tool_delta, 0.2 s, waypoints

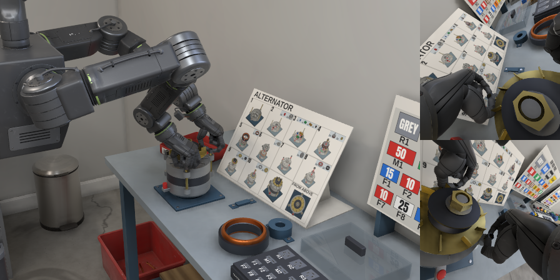R -66 674 1373, 0 100 5, 98 1 -18, 3, tips 15 27 90, 15 49 92, 5 38 53, -8 35 48, -18 35 43. L 3 674 1489, -5 100 -3, -98 -4 18, 3, tips 14 -28 90, 16 -49 92, 5 -37 53, -8 -35 47, -18 -35 43. Base. Camera 795, 0 39 92, 100 0 0

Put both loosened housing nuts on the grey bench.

R501498477500500491497t500505498i502493496m500500500r500500500l501499501 L501502476500500490498t502496498i500507497m500500500r500499499l501501500 B500500500
